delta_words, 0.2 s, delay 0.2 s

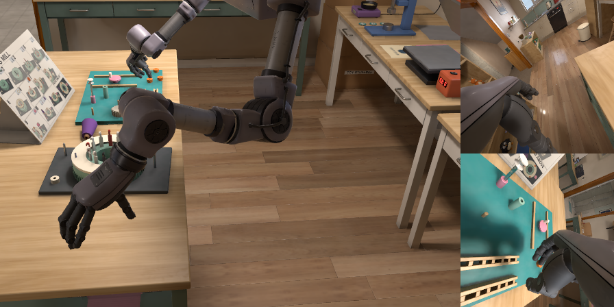R -320 843 1850, 42 86 28, -78 19 59, 34, tips 15 23 124, 23 72 125, 5 71 125, -11 40 66, -27 38 60. L -224 620 700, 0 100 0, 87 0 49, 96, tips 15 12 123, 26 -105 124, 5 -106 125, -16 -106 122, -40 -102 103. Base. Camera 947, 2 55 84, 100 -3 0

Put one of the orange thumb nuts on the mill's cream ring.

R right 19 down 11 away 63 tipaway 2 cw 34 tipleft 14 open 1t500500500i500500500m500500500r500500500l500500500 L right 0 B500500500
